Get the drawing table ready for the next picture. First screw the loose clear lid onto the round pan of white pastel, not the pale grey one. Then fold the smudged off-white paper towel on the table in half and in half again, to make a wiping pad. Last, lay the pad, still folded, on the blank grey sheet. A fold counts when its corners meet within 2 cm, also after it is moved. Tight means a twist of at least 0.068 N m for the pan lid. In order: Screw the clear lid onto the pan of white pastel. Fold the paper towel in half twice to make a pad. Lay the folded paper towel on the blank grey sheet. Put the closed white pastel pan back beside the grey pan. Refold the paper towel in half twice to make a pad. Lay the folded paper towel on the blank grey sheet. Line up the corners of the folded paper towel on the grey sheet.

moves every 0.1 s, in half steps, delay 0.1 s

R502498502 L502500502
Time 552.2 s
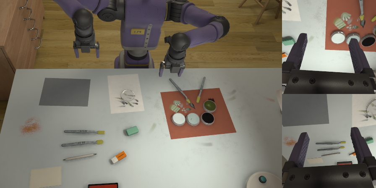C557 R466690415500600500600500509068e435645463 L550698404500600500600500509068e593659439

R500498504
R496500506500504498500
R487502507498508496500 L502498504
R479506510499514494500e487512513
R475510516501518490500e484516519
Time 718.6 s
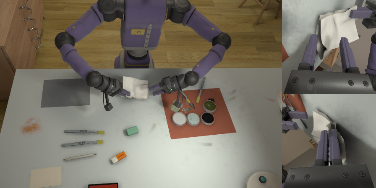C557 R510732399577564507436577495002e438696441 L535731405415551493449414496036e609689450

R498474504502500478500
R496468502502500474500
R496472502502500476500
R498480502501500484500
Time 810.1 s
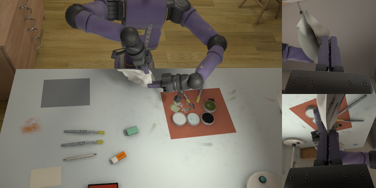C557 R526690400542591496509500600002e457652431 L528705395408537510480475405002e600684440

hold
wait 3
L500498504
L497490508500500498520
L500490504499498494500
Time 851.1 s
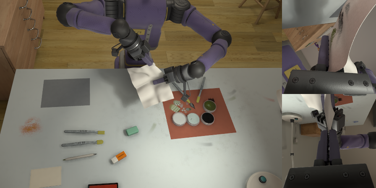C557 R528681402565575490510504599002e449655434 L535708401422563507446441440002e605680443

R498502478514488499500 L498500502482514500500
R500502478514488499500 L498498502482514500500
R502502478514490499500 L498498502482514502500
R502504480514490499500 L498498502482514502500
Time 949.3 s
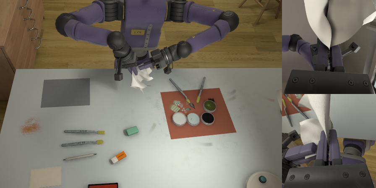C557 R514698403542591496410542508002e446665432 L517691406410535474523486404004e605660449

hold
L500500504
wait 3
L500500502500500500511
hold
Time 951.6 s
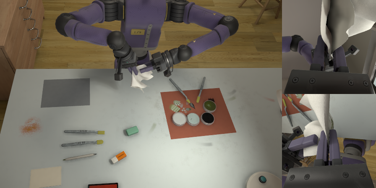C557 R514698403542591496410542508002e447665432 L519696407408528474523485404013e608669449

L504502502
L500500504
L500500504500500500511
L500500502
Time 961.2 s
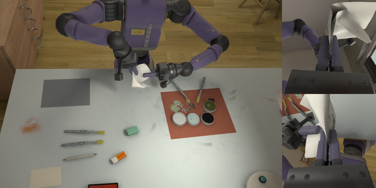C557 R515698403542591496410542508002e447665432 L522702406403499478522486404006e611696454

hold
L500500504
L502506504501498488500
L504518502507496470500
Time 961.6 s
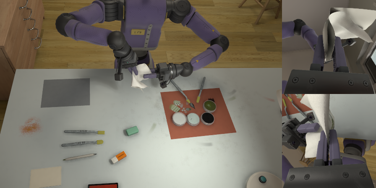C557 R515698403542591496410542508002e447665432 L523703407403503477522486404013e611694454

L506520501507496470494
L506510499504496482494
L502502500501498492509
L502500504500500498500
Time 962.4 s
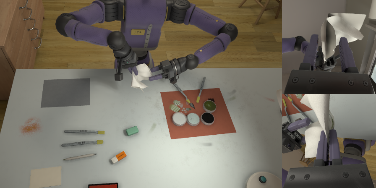C557 R515698403542591496410542508002e447665432 L532704408409532474522486404048e615675458

R500498502496494500500 L564474501511504467514
R500498502490480501500 L550478478517520471500
R498500502486466501500 L533482463518532475506
R498500502482456500500 L519486462517536483500
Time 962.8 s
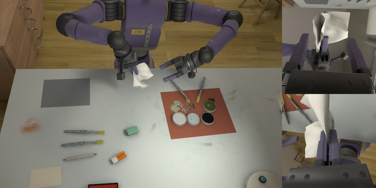C557 R515698403542591496409542491002e447665432 L544699404416554489508492401068e613665456

R498500502478454502500 L509490469517534489500
R500498504478456502500 L502494478515532493500
R500498504486468501500 L497496490510524497500
R500498504494486499500 L496498498
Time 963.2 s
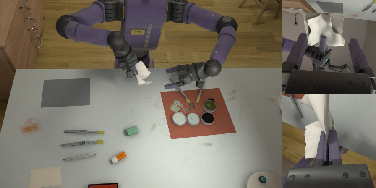C557 R515698403542591496417537458002e447667432 L545698398420558515484503401068e603664444

R500498504 L498498502500502500500
hold
hold
R500500502488474501500e504496498 L494494499501500506500
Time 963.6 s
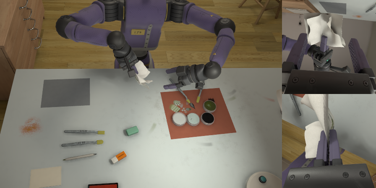C557 R515698403542591496418537457002e446667432 L545697398420558516483504401068e602664444

R500500502476448504500 L488488497501500510500
R500498502470436503500 L484484497501500512500
R500498502470436501500 L482482498503500514500
R500500504478450502500 L482486498501498510500
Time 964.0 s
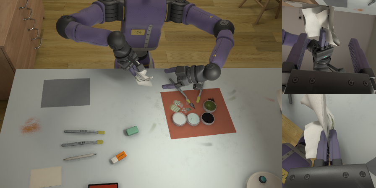C557 R515698403542591496445522419002e447667432 L542695396415550517483504402068e601666442

R500500504486468501500 L484490501499498506500
R500498502492484499500
hold
L500498502
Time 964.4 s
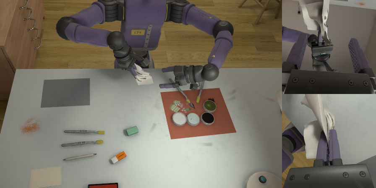C557 R515698403542590496458516411002e447668431 L540693396414548516484503401068e601666442

hold
hold
L486488503519500510484
L470478501541500518472
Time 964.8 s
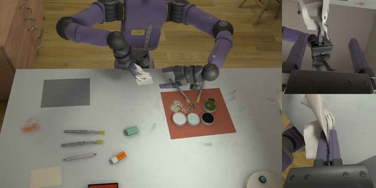C557 R515698403542591496458516411002e447668431 L539692396412544519483509402064e599667440

L453480506549502514500
L443488513547504508485
L438500521534502505500
L437510527520500502488
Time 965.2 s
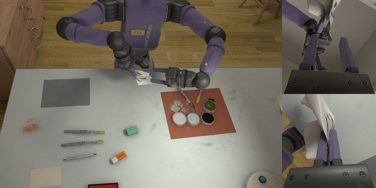C557 R514698403542590496458516411002e447668431 L527690398410529533480539410034e592670434

L450512524506500501500
L466510517492502503487
L483506511477502506500
R500500502502506500500 L494500505465498505500e510496505
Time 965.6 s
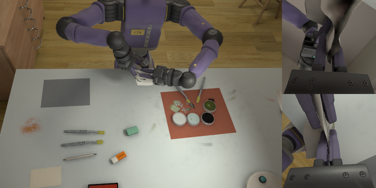C557 R514698403542591496458516411002e447668431 L518692401410528532478535409009e591671434

R502498504514532499500 L498500504462496503500
R502498504528558498500 L500500502462496501500
R502500502532570497500 L500500500468494499500
R500500502532574497500 L500502500478492500500
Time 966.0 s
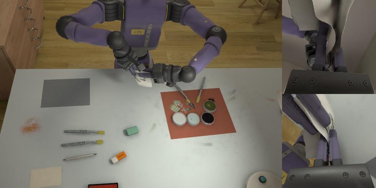C557 R515698403542590496429531436002e447667432 L518693401408535520481508402009e594669436

R500498502532570499500 L500504502
R500498502528560498500 L504504502498500500495
R498498500516536497500 L508508503500500500495
L508510503500500502495
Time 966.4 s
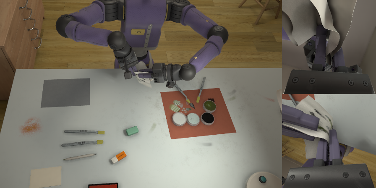C557 R515698403542591497411540478002e447666432 L518694400408535517484503401004e596669437

L506508504
L506506504502500502509
L506506504
L506504504500502504500
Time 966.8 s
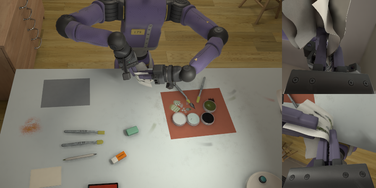C557 R514698403542591496411541479002e446666432 L519695400407533516484504401013e596671437

L504504504501502510500
L506508503503500514487
L504506502501500512500
L502502504501500506500
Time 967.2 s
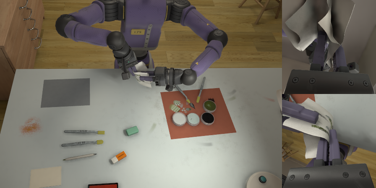C557 R514698403542591496411541478002e446666432 L519697400405525517483503401004e597675437

L502500504
L502500504500500500511
L502502504500500502500
L502502504499500506500
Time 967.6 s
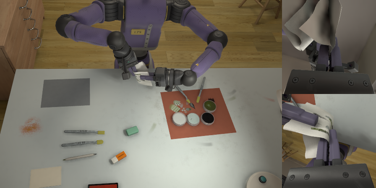C557 R514698403542591496411541478002e446666432 L520697400404524517483504401013e598676437

L504504502501500510500
L504506502503500514487
L504506502501500512500
L502502502499500506500
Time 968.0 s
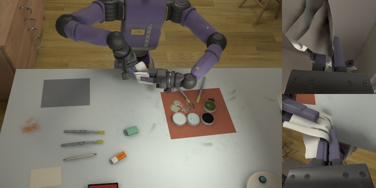C557 R514698403542591496411541478002e446666432 L520698400403515517483503402002e598680438

hold
R500498504 L500500504500500502511
L502500504
L502502502502500504500
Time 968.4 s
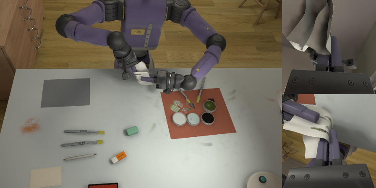C557 R514698403542591496411540478002e446666432 L520699400402513517483503402009e598681438

L504506502501498506500
L506510503501498508487
L504506504501500508500
L502502504
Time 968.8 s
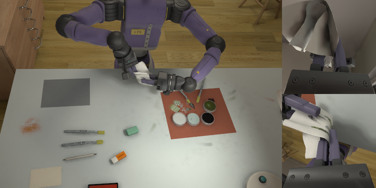C557 R514698403542591496411541478002e446666432 L521701400402508517483504401005e598684438

L500500502500500502500
L500500502500500502511
L502500504
L502502504500500502500
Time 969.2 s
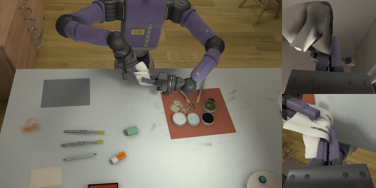C557 R514698403542591496411541478002e446666432 L521701400402506517483504401013e598685438

L504508502500500500500
L506512503500500498487
L506510503500500500500
L504504502500500502500
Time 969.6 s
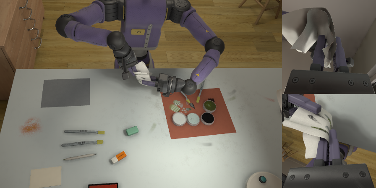C557 R514698403542591496411541478002e446666432 L522703400402506517483504401002e598686438

hold
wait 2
L502500502500500498516
L508500501499500494528
L534496497496500482500
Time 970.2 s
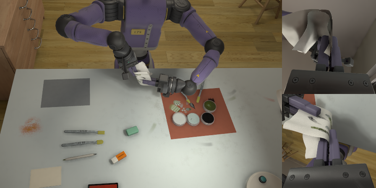C557 R515698403542591496411541478002e446666432 L523703400402506517483504402006e598686438

L563490493493500467537e514448505
Re504498498 L577484493493502459500
R500498502498498500500 L577480495492500455526
R500498502490478501500 L562486503489492459500
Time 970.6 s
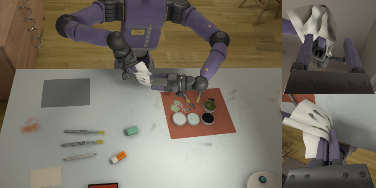C557 R515698403542590496411541478002e446665432 L537701398407532517483504401057e603673442

R500500504478454502500 L545492514489486465500
R500500504468432503500 L529498517492490473500
R500498502459414505500 L515502515496496482500
R500500500457406504500 L505504510499500490500
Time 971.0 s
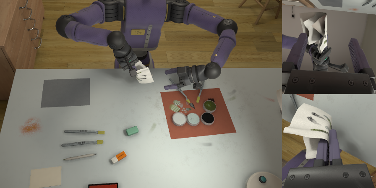C557 R515698403542591496428530437002e447667432 L546700400416554507491500400068e607667449

R500500502457406504500 L502504504501502494500
R498498504456406502500e504504496
R498498504456406502500
R500498504455406504500
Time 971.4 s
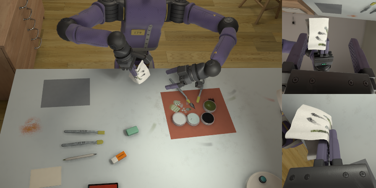C557 R515698403542591496490500400002e447669431 L546701400418557508491500400068e607666448

R500500502455406504500 L498500504
R500500502457406504500 L494502503
R500498502457406504500 L488504505
R500498502457408504500 L475510506
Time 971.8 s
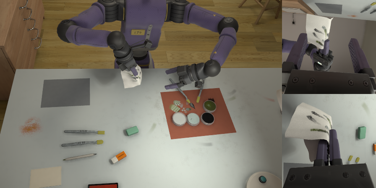C557 R515698403542591496551473418002e447671430 L546701400418557508491500400068e607666448

R498500504459414505500 L465518507
R500500504466426503500e504504496 L457522506
R500498502474442502500 L455524506500498504500
R500498502484466501500 L463520507
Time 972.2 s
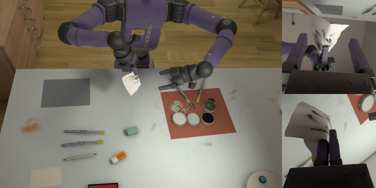C557 R515698403542591496589458481002e448673430 L537706401418557508491500400068e604668445

L475510506
L486504503
hold
hold
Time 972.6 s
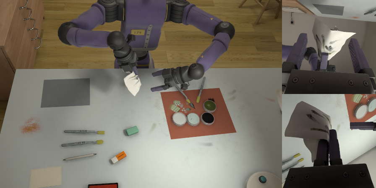C557 R515698403542591496590458492002e448673430 L532709401417556507491500400068e603669443

L502498504
hold
L500492502500500502500
L502454502500500520500
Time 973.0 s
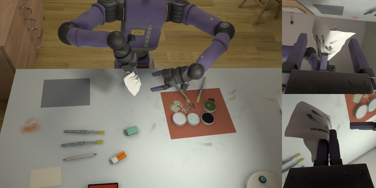C557 R515698403542591496590458492002e448673430 L533708401417555507491500400068e603669444

L500418502503500540500
L477422506504502545500
L451442508504502543500
L443464507503500538500
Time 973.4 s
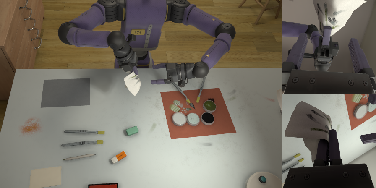C557 R515698403542591496590458492002e448673430 L528693402404527509491500400068e605673444

L449482508503498532500
L455496508502500524500
L461506507501500514500
L463512505
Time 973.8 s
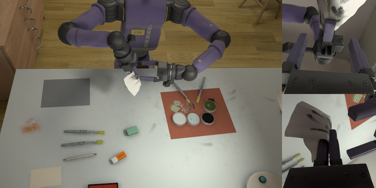C557 R515698403542591496590458491002e448673430 L517691403401509509491500400068e602679441

L465514507500500502494
L469514507
L471512506500500500478
L474510504
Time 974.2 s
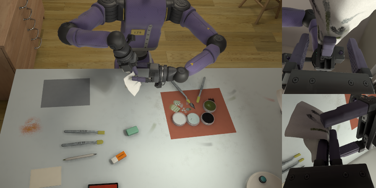C557 R515698403542591496590458491002e448673430 L510695403401508509491500400048e598682438

L476510504500500500484
L477510506
L480510504
L486506503
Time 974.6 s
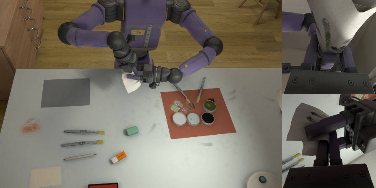C557 R514698403542591496590458491002e448673430 L505697404401508509491500400032e595684435

hold
hold
hold
L496502504499500492503
R502498504498494500500 L494506503497500486500
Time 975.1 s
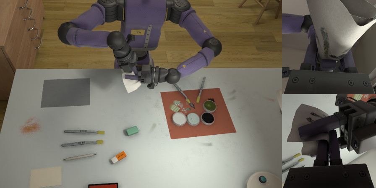C557 R514698403542591496590458492002e448673430 L504697404401509509491500400032e594683435

R500498504486470501500 L496504504499500490500
R500500502474444504500
R500500502468432503500
R502498502468430503500
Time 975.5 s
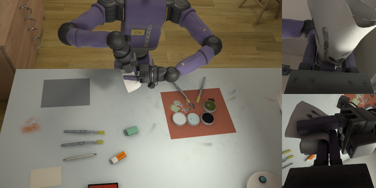C557 R514698403542591496588460524002e448674429 L503698404402515509491500400035e593681434

R502498502468432503500 L500498502
R502498502472438504500
R500498502482462502500
hold
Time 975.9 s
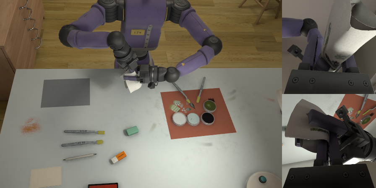C557 R514698403542591497566472569002e448676429 L503698404402515509491500400036e593681434

hold
R502498500516536497500e498492502
R502498500532570497500
R500498502536582497500
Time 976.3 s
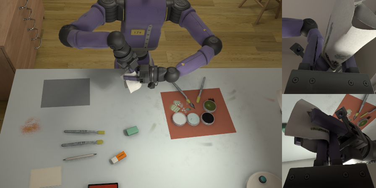C557 R515698403542591496576467556002e448674429 L503698404402515509491500400036e593681434

R500500502536582497500
R502498502530566497500 L504502504498500498500
R502498502520546498500 L506508503499500494496
R500500504510524499500 L508516501499500492500
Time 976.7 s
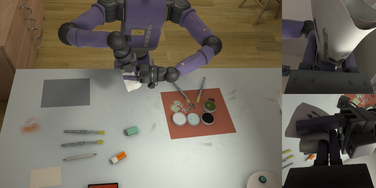C557 R515698403542591496591458499002e448673430 L503699404402517509491500400035e593680434

R500500504 L512522501499500488490
L512526503500500480490
L512530503498498478500
L510522503499498486500
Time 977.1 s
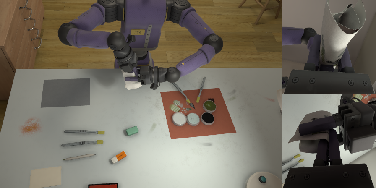C557 R515699403542591496590458492002e448674430 L505704404404528509491500400024e593676434

L506512503501500494500
L504506502500500498490
hold
L502504502500500502504
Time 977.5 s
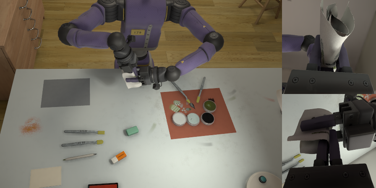C557 R515699403542591496590458492002e448674430 L506705404406533508491500400019e593675434

hold
L502502502500500500512
hold
hold
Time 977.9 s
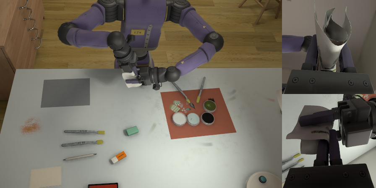C557 R514698403542591496590458492002e448673430 L506706404406533509491500400031e593675434

hold
L504504502500500498500
L508512503499500492500
L508514503499500492493
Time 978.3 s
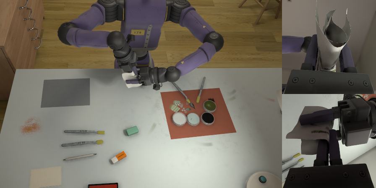C557 R514698403542591496590458492002e448673430 L507707404407535508491500400031e593675434

L506508503
L504504502500500498500
hold
L500498502
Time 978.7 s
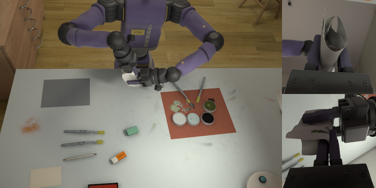C557 R514698403542591496590458492002e448673430 L507709404408537509491500400024e593675434

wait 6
L502498504
L504498504
hold
hold
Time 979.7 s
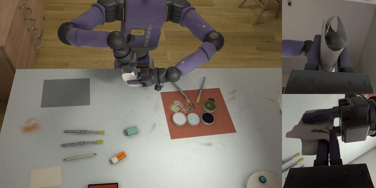C557 R514698403542591496590458492002e448673430 L508709404408537508491500400024e593674435

hold
L504506502498500496495
L508512501499500492490
L508514501499500494490
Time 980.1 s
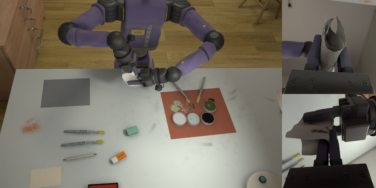C557 R514698403542591496590458492002e448673430 L508710404409540508491500400020e593674434

L508514503498500496496
L506510503500500496503
hold
hold
